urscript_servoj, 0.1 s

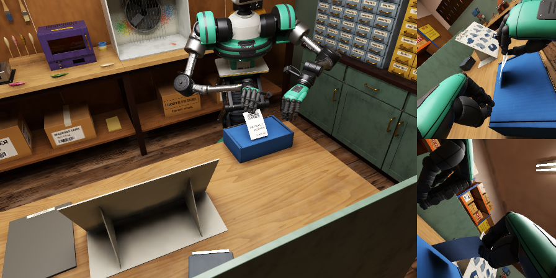R joints 43 30 -63 111 -53 -74 66, 588 -88 966, 84 -33 -44, 50 15 85, 0, tips 16 37 123, 20 48 125, 4 49 125, -12 47 122, -28 49 110. L joints 64 36 -52 91 71 -52 -11, 610 46 935, 18 -21 -96, -60 75 -28, 0, tips 13 -43 122, 22 -51 126, 3 -50 126, -13 -51 122, -28 -53 109. Torso joints 231. Base. Camera 1606 -360 1584, -81 7 -58, 13 99 -6
servoj([0.7523, 0.5208, -1.1005, 1.9329, -0.9168, -1.2985, 1.1547]) # right
rq_move(255) # right
set_thumb([0.016, 0.037, 0.123]) # right
set_index([0.020, 0.048, 0.125]) # right
set_middle([0.004, 0.049, 0.125]) # right
set_ring([-0.012, 0.047, 0.122]) # right
set_little([-0.028, 0.049, 0.110]) # right
servoj([1.1220, 0.6201, -0.9136, 1.5812, 1.2370, -0.9132, -0.1905]) # left
rq_move(255) # left
set_thumb([0.013, -0.043, 0.122]) # left
set_index([0.022, -0.051, 0.126]) # left
set_middle([0.003, -0.050, 0.126]) # left
set_ring([-0.013, -0.051, 0.122]) # left
set_little([-0.028, -0.053, 0.109]) # left
set_torso([0.231])
set_base([0.000, 0.000, 0.0000])

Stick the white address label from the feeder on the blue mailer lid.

servoj([0.7261, 0.5295, -1.1115, 1.9290, -0.9456, -1.2959, 1.1868]) # right
set_thumb([0.017, 0.046, 0.120]) # right
set_index([0.020, 0.041, 0.122]) # right
set_middle([0.004, 0.047, 0.124]) # right
set_ring([-0.012, 0.047, 0.121]) # right
set_little([-0.028, 0.050, 0.110]) # right
rq_move(254) # left
set_thumb([0.012, -0.044, 0.122]) # left
set_index([0.021, -0.049, 0.125]) # left
set_middle([0.003, -0.049, 0.125]) # left
